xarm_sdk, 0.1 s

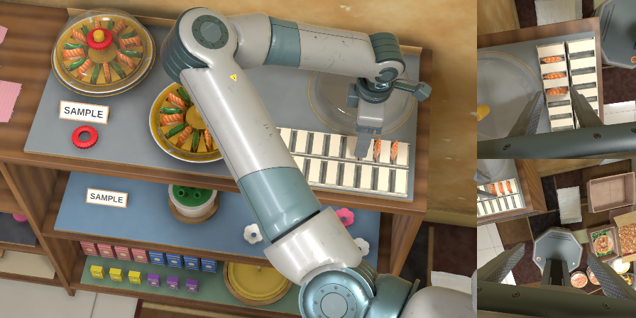R 356 65 1145, 0 0 -100, 0 -100 0, 128. L 495 360 880, 0 0 -100, -94 -34 0, 53. Base. Camera -352 167 2213, 44 25 -86, 47 -88 -1
right.set_servo_cartesian([356.1, 64.7, 1145.2, 179.9, 0.1, 0.0])
right.set_gripper_position(850)
left.set_servo_cartesian([494.7, 360.1, 880.3, 179.8, 0.2, -70.4])
left.set_gripper_position(352)
base.move(0.0, 0.0, 0.0)

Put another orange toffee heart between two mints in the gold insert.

right.set_servo_cartesian([356.4, 64.5, 1144.9, 179.9, 0.2, 0.0])
left.set_servo_cartesian([494.7, 360.0, 871.1, 179.9, 0.1, -70.4])
